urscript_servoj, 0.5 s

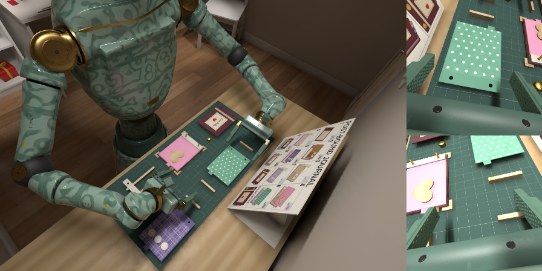R joints 39 46 -42 90 -95 78 -97, 471 -162 63, 0 83 -55, 100 0 1, 110. L joints 50 32 -48 75 -99 79 -96, 536 99 66, 1 -84 -55, -100 -1 0, 110. Torso joints 329. Base. Camera 693 -396 780, -34 49 -80, 74 66 9
servoj([0.6789, 0.7949, -0.7383, 1.5737, -1.6648, 1.3603, -1.6910]) # right
rq_move(0) # right
servoj([0.8790, 0.5543, -0.8350, 1.3019, -1.7334, 1.3723, -1.6704]) # left
rq_move(0) # left
set_torso([0.329])
set_base([0.000, 0.000, 0.0000])

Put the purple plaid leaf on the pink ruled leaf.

servoj([0.9036, 0.7590, -0.8153, 1.0523, -1.5950, 1.6654, -2.1449]) # right
servoj([0.8791, 0.5542, -0.8351, 1.3010, -1.7329, 1.3730, -1.6716]) # left
set_base([0.000, 0.000, -0.0001])
